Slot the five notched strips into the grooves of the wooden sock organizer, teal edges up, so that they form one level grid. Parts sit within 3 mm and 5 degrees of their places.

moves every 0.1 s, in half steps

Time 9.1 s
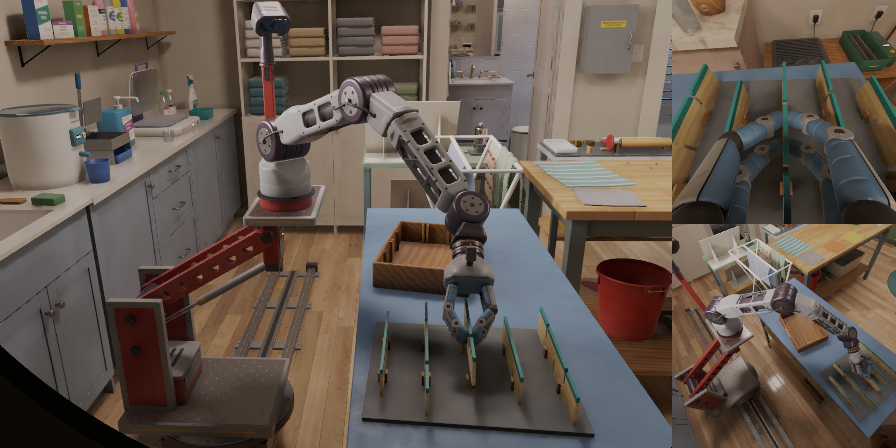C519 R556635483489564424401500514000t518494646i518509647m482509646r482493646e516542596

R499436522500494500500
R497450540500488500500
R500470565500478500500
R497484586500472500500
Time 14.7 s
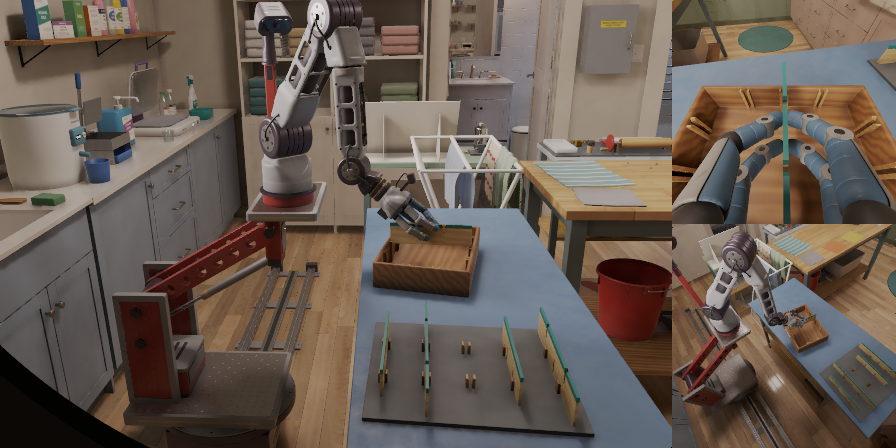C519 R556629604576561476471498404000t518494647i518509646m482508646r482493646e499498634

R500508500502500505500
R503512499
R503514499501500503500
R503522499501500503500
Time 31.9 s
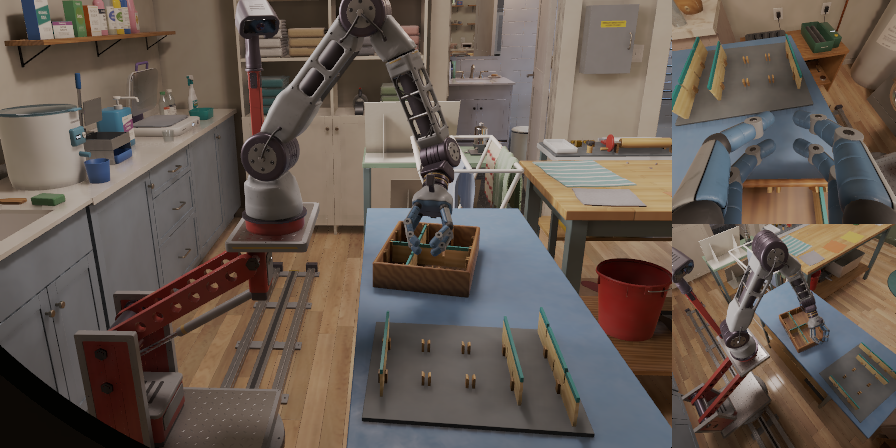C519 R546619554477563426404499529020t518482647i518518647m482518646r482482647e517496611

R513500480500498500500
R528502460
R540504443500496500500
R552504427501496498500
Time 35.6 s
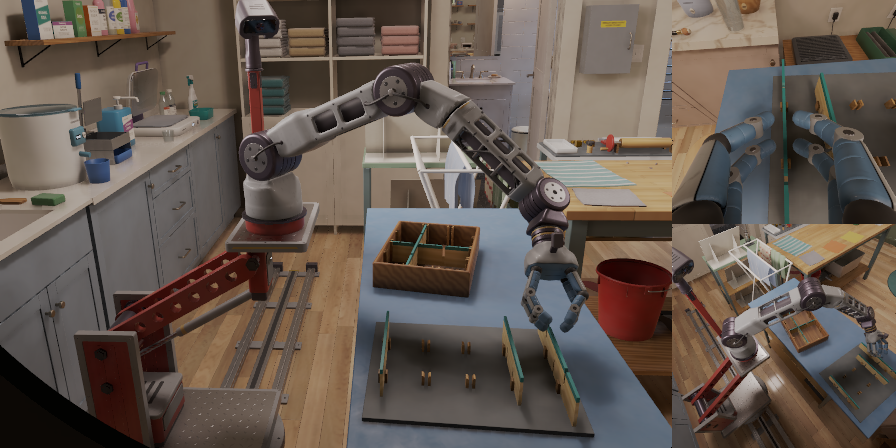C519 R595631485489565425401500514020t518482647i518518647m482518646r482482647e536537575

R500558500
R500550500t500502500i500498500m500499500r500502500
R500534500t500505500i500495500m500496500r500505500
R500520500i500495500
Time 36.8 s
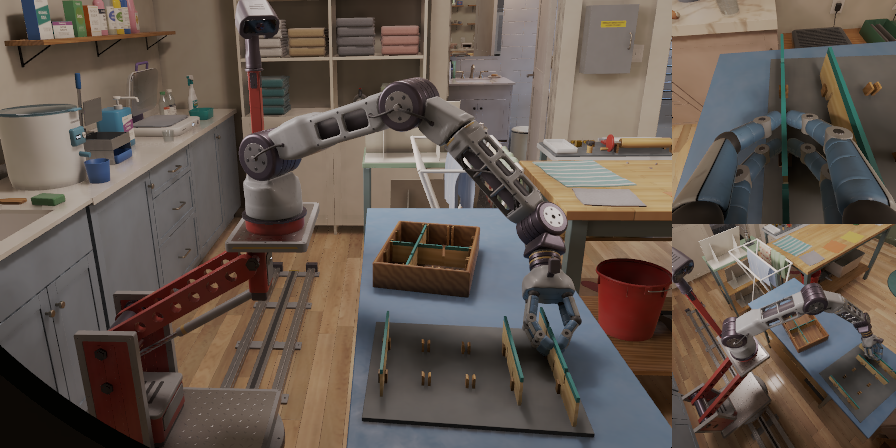C519 R595642485489565425401500514002t518491647i518509647m482510647r482492648e538544573

R500482500t500515493i500479489m500482490r500519489
R500462500i500479489m500481490r500520489
R500446500m500482491
R499432502
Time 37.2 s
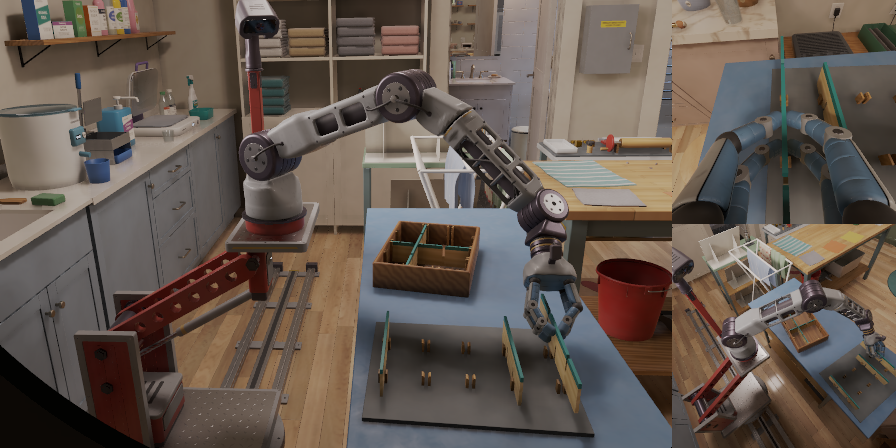C519 R595634485489565425401500514000t518493646i518508647m482508646r482493646e537539574

R499428508499500502500
R496436524r500519491
R491452544500502500500
R485472570500504500500
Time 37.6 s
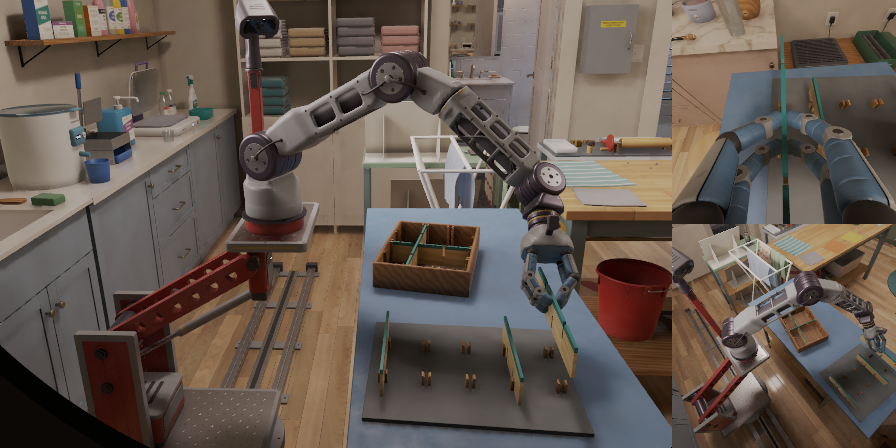C519 R593622492489565425401500515000t518493646i518508647m482508646r482493646e534529578

R479486591
R477498606499504502500
R476500610500506500500
R478502610500506500500
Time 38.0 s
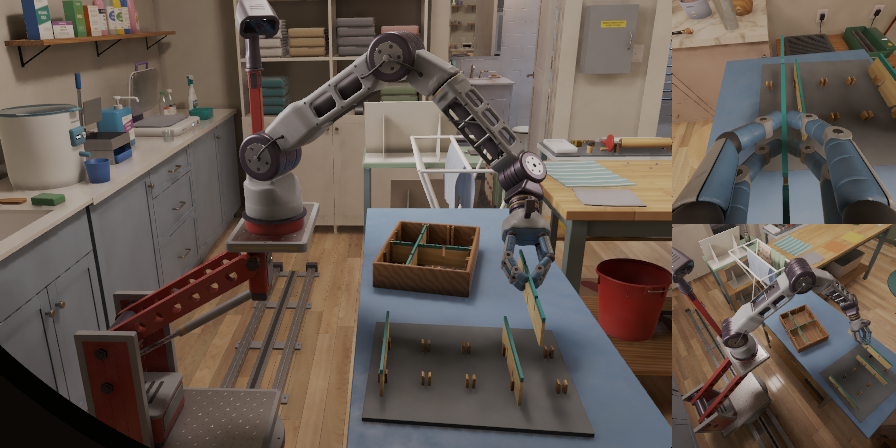C519 R589621513487565425402500517000t518493646i518508647m482508646r482493646e533519589

R475500611500506500500
R477502612
R477502612499506502500
R478502610
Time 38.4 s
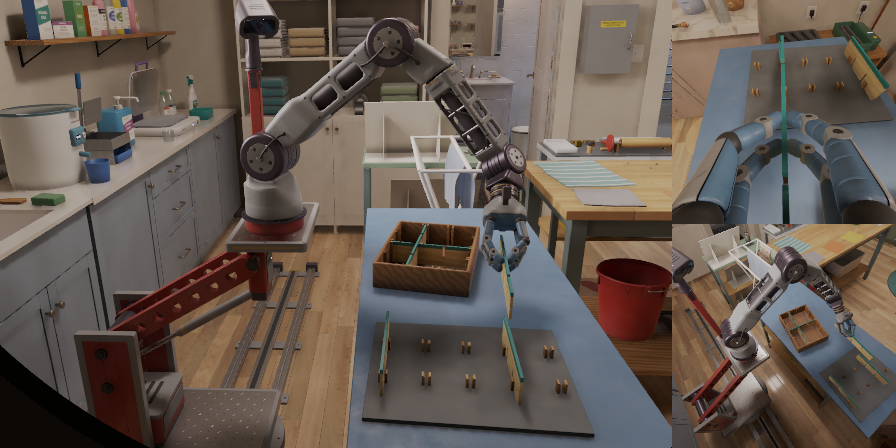C519 R584621536484564425402500520000t518493646i518508647m482508646r482493646e532512601

R478502610500506500500
R475502611500506500500
R477502612
R477502612500504500500
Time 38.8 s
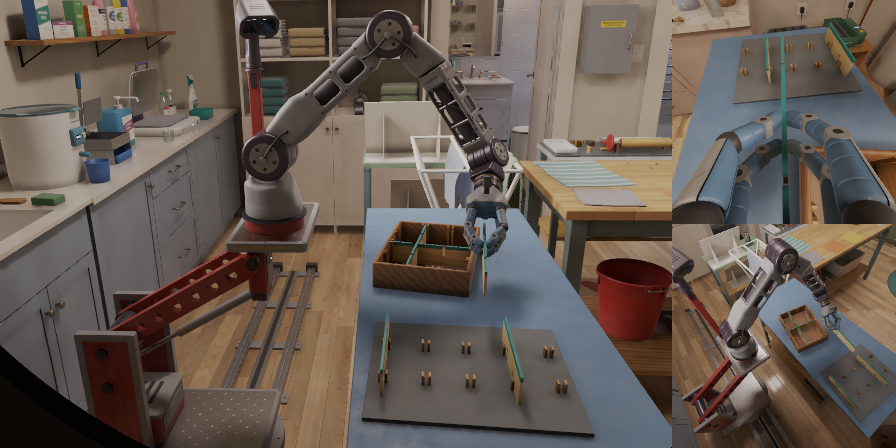C519 R579622556483564425403500523000t518493646i518508647m482508646r482493646e531508614

R476502610500506500500
R476502610
R478502610501506503500
R477502612499506502500
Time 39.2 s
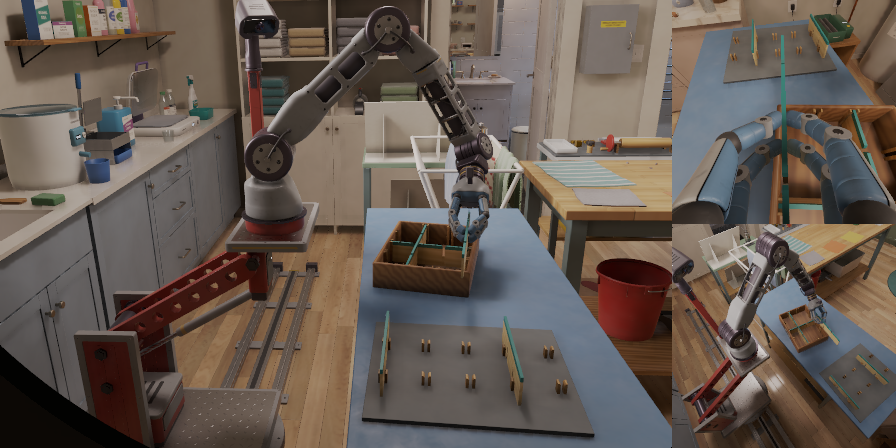C519 R574622579480563425403500525000t518493646i518508647m482508646r482493646e530506626

R478502610500506500500
R477502608500506500500
R480504600
R484510580
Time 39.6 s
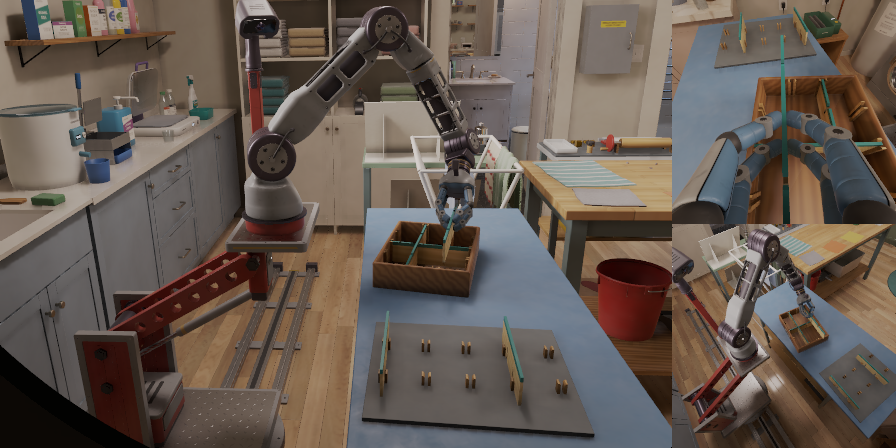C519 R570622601478563425404500529000t518493646i518508647m482508646r482493646e529506639

R488512558500502500500
R493514532
R499510513502502501500
R501506503
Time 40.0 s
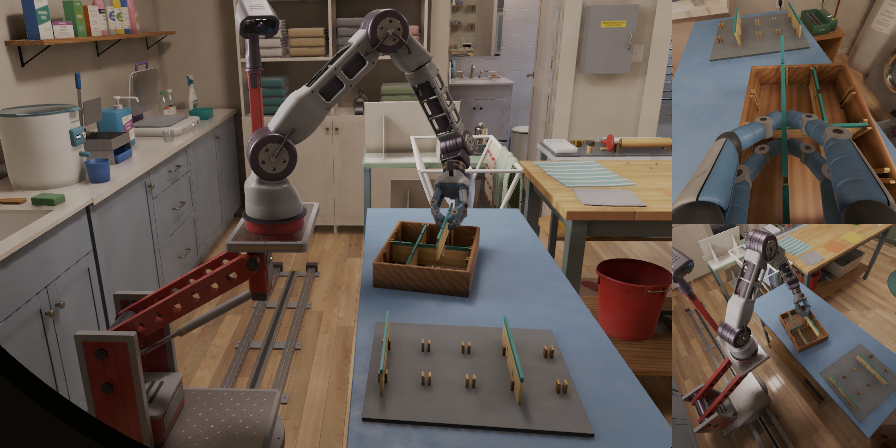C519 R568625609477563426405500530000t518493646i518508647m482508646r482493646e530507644

hold
R500502500
hold
R500500500
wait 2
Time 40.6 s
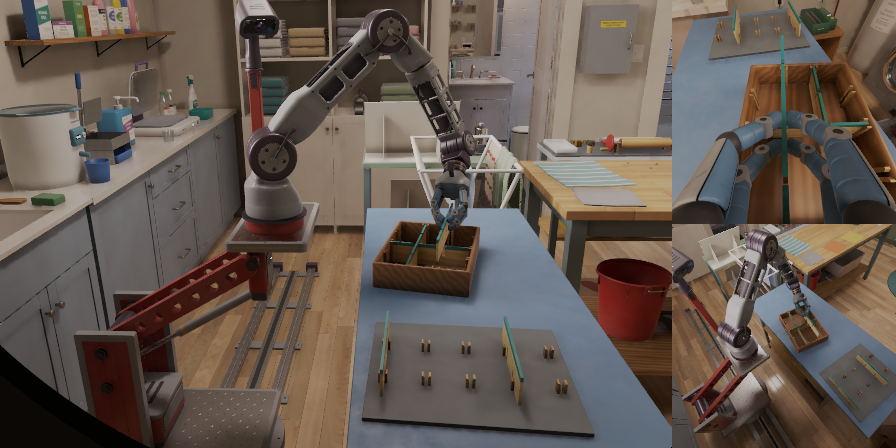C519 R568625609477563426405500530000t518493646i518508647m482508646r482493646e530507644

hold
R497500497497500501500
R494502493495500502500
R494504493
R499506497
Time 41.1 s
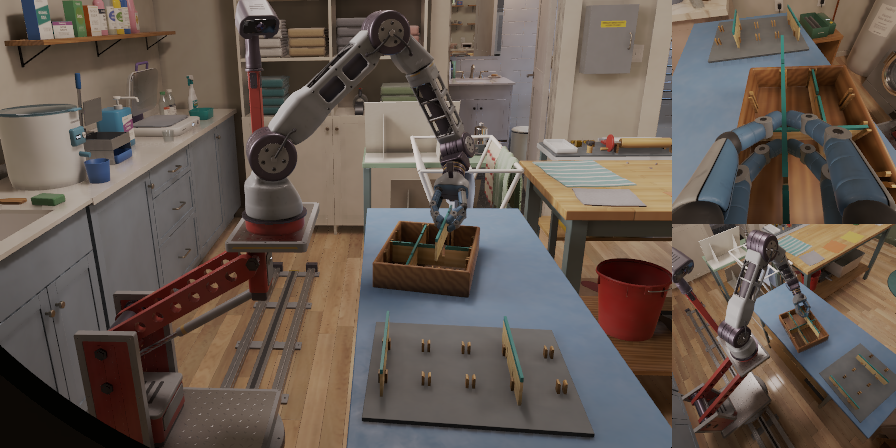C519 R567625608476561424405500530000t518493646i518508647m482508646r482493646e531508644

R500508500
R502512501
R501512503
R501510503
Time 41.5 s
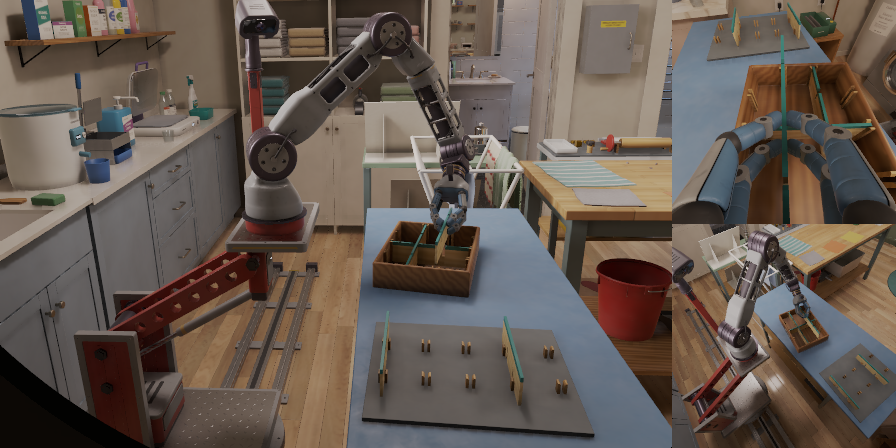C519 R567628608476561424405500530000t518493646i518508647m482508646r482493646e532509644

R500508504
R501508503
R501508503503500499500
R500506500
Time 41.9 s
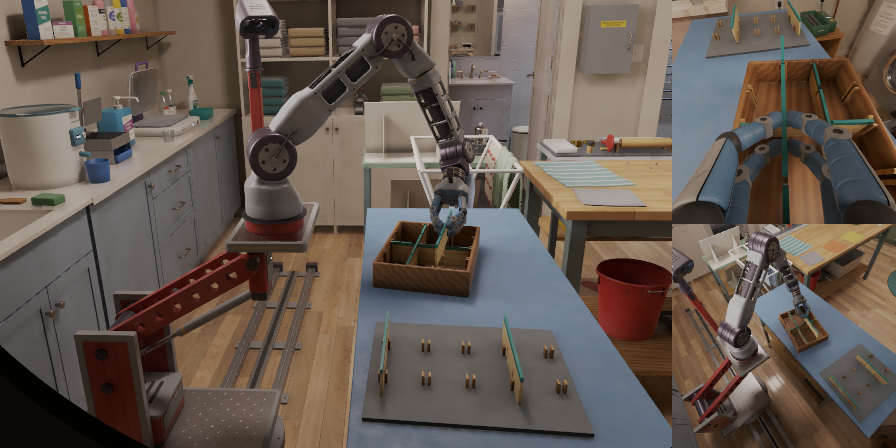C519 R567629609476562425405500530000t518493646i518508647m482508646r482493646e533510645

R499508497503500499500
R499514497503500499500
R499522497
R500528500
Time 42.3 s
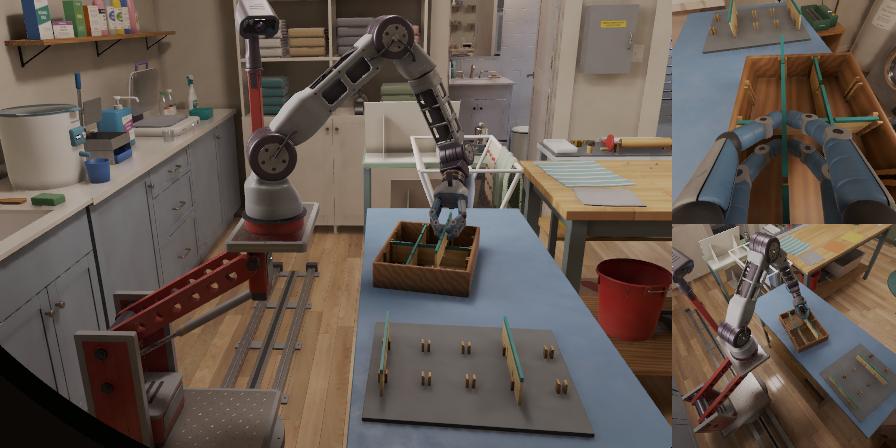C519 R567632608477563426405500530000t518493646i518508647m482508646r482493646e534511644

R500536500
R500538500
R500536500
R500528500
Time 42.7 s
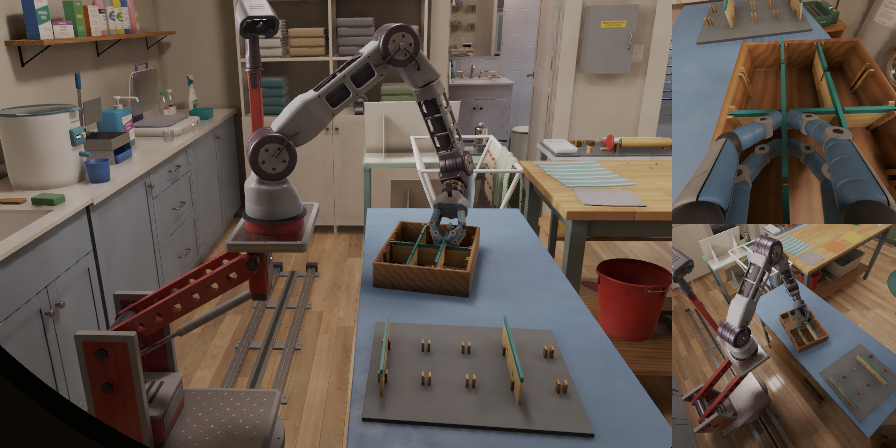C519 R567640608477563426405500530000t518493646i518508647m482508646r482493646e538516645

R500520500
R500512500
R500506500
hold
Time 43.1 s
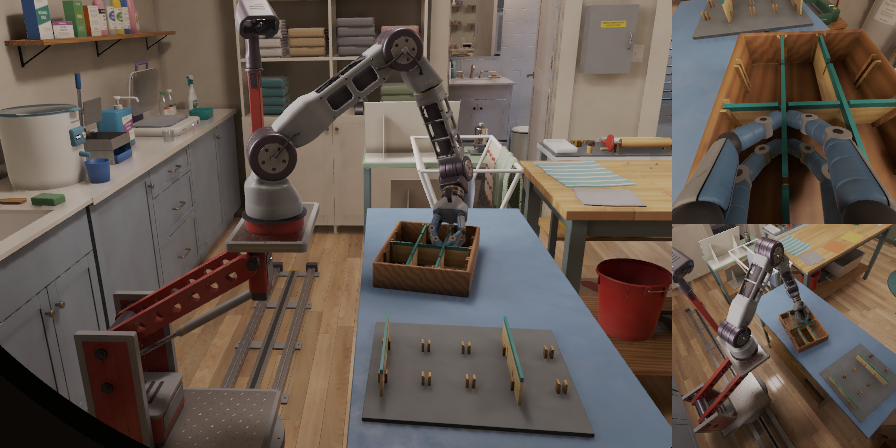C519 R567642608477563426405500530000t518493646i518508647m482508646r482493646e539519645

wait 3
Rt500507498i500490496m500490496r500510496
R500500500t500499500i500499500m500499500r500501500
R500498500i500501500m500501500r500499500
R500496500
R500492500t500500499i500501499m500501499r500500499
R500484500t500499499r500499499
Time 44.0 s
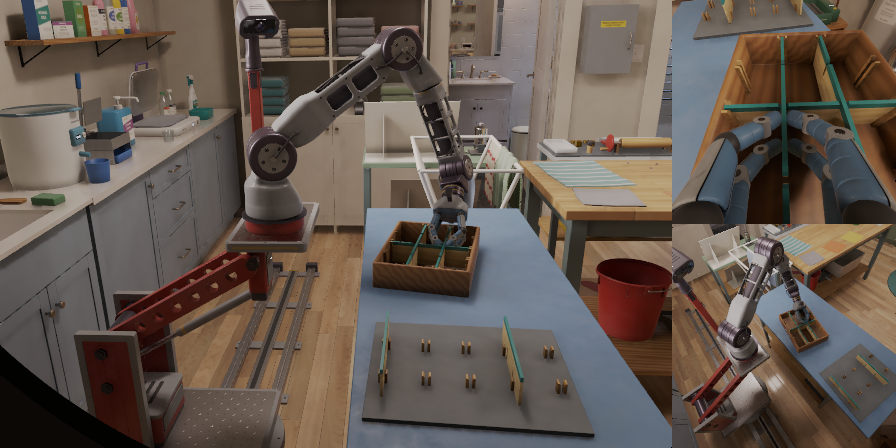C519 R567642608477563426405500530004t518491647i518510647m482510647r482491647e539518645

R500466500t500495500i500505500m500505500r500495500
R499446497t500491500i500508500m500509500r500490500
R499434488502496496500i500507500m500507500r500492500
R501436474501492492500t500496500m500504500r500495500
